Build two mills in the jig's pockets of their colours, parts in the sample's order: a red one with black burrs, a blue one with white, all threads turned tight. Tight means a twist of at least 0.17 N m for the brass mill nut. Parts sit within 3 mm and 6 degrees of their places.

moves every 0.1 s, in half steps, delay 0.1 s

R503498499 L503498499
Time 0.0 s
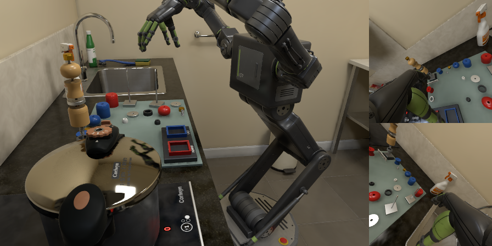C526 R468554566500600500408500461096t515488623i521606624m504606625r487607622l472604602e525523643 L481541477500600499592500539096t515512623i521394624m504394625r487393622l472396602e552519434

R503492499 L503492499
R503478499e500482500 L503478499e500482500
R503462499e500464500 L504462500e500464500
R503452497e500456500 L505452498e500456500
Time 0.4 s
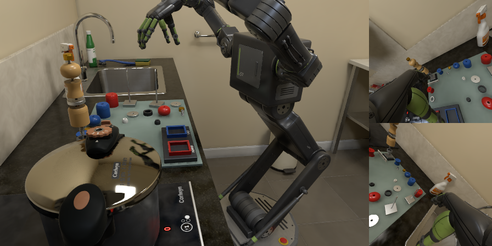C526 R468550566500600500408500461096t515488623i521606624m504606625r487607622l472604602e525519643 L481536477500600499592500539096t515512623i521394624m504394625r487393622l472396602e552514434

R503454497e500458500 L503454497e500458500
R503460499e499460502 L503460499e500460500
R504474500e499472502 L503476499e499470497
hold
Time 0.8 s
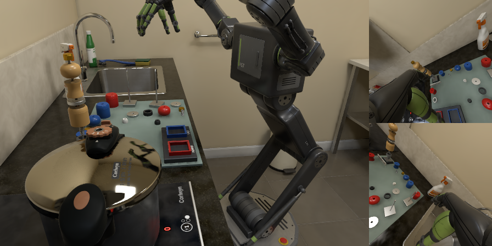C526 R468542566500600500408500461096t515488623i521606624m504606625r487607622l472604602e525510643 L481528477500600499592500539096t515512623i521394624m504394625r487393622l472396602e552506434

hold
L504498500
hold
hold
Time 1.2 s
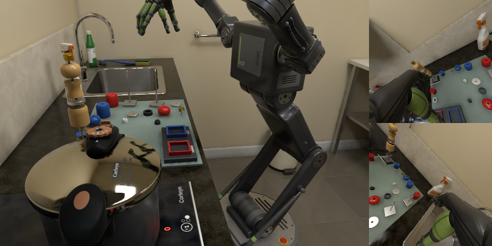C526 R468542566500600500408500461096t515488623i521606624m504606625r487607622l472604602e525510643 L481528477500600499592500539096t515512623i521394624m504394625r487393622l472396602e552506434

B502503501
B510511506
B521522512
B529531517
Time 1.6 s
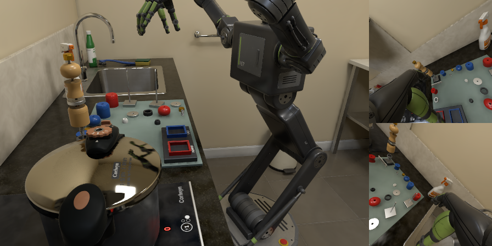C526 R467541560500600499409499460096t515488623i521606624m504606625r487607622l472604602e521510635 L481527471500600498591501541096t515512623i521394624m504394625r487393622l472396602e552506427

B532535518
B529532517
B522523513
B510511506
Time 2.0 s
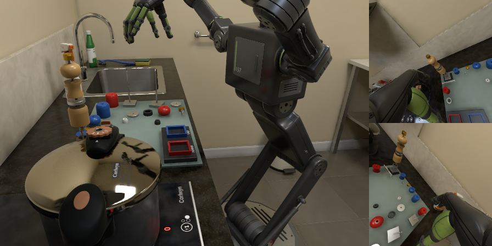C526 R458542533500600502411501455096t515488623i521606624m504606625r487607622l472604602e512509618 L477529445501600501589499545096t515512623i521394624m504394625r487393622l472396602e552506410

hold
hold
hold
hold
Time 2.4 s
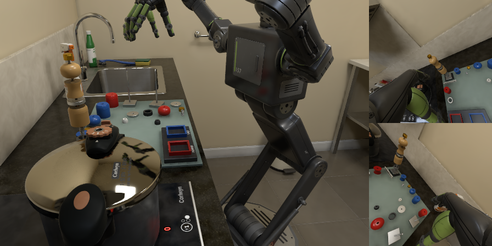C526 R460541536500600499411499455096t515488623i521606624m504606625r487607622l472604602e510511615 L478527448500600499589501545096t515512623i521394624m504394625r487393622l472396602e552506408

hold
hold
hold
hold
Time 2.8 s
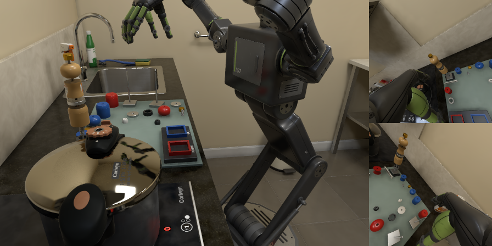C526 R458542532500600501411501455096t515488623i521606624m504606625r487607622l472604602e509510614 L477528444501600500589499546096t515512623i521394624m504394625r487393622l472396602e552506407

hold
L504498502
Ri499500500m500496500
Ri497500500m500476497r500484501l500495502
